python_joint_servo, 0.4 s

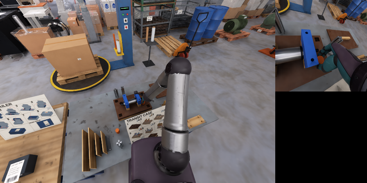R joints 8 52 18 112 47 -23 -26, 541 63 913, -3 20 -98, 93 -36 -10, 26, tips 16 24 124, 24 65 125, 6 65 126, -10 42 56, -22 42 51. Torso joints 820. Base. Camera 19 150 1701, 63 -4 -77, -6 -100 0
arm.servo_j([0.144, 0.915, 0.317, 1.949, 0.825, -0.410, -0.451])
arm.gripper.move(0.026)
arm.move_thumb(0.016, 0.024, 0.124)
arm.move_index(0.024, 0.065, 0.125)
arm.move_middle(0.006, 0.065, 0.126)
arm.move_ring(-0.010, 0.042, 0.056)
arm.move_little(-0.022, 0.042, 0.051)
torso.move(0.820)
base.move(0.000, 0.000, 0.000)

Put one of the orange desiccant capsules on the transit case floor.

arm.servo_j([0.056, 0.892, 0.216, 1.908, 1.071, -0.303, -0.517])
arm.gripper.move(0.011)
arm.move_thumb(0.016, 0.039, 0.121)
arm.move_index(0.023, 0.058, 0.123)
arm.move_middle(0.006, 0.056, 0.123)
arm.move_ring(-0.010, 0.043, 0.056)
arm.move_little(-0.021, 0.041, 0.051)
